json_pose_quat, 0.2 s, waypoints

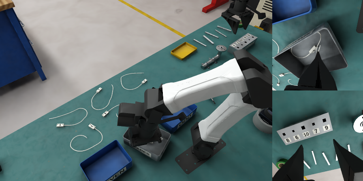R 397 -296 975, -4 1 -100, 3 100 1, 75. L 181 431 901, 15 9 -98, -94 33 -11, 0. Camera -91 664 1575, 56 -35 -75, -56 -83 -3
{"right": {"position": [0.397, -0.296, 0.975], "rotation": [0.021, -0.017, -1.000, -0.004], "gripper": 0.075}, "left": {"position": [0.181, 0.431, 0.901], "rotation": [0.087, -0.577, 0.812, -0.007], "gripper": 0.000}}

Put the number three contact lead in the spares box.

{"right": {"position": [0.398, -0.296, 0.975]}, "left": {"position": [0.181, 0.431, 0.898], "rotation": [0.081, -0.578, 0.812, -0.003]}}
